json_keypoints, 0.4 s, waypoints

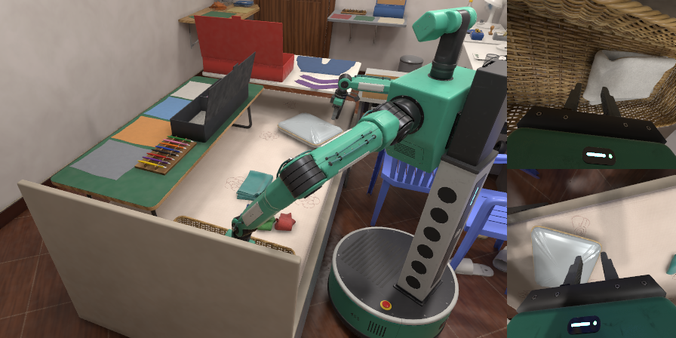R 664 -306 232, 13 7 -99, -45 89 0, 36. L 349 694 76, 25 7 -97, 87 42 26, 38. Base. Camera -406 1269 1150, 61 -55 -57, -67 -75 0
{"right": {"points": [648.8, -313.4, 350.3, 676.5, -330.5, 231.5, 651.3, -280.7, 231.6]}, "left": {"points": [318.9, 685.3, 191.6, 374.2, 705.9, 83.1, 323.8, 681.3, 68.3]}, "base": [0.0, 0.0, 0.000]}

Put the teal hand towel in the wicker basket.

{"right": {"points": [648.9, -313.7, 350.3, 676.5, -330.6, 231.4, 651.4, -280.8, 231.6]}, "left": {"points": [339.3, 684.4, 270.7, 381.7, 702.8, 156.2, 330.7, 676.5, 147.8]}}
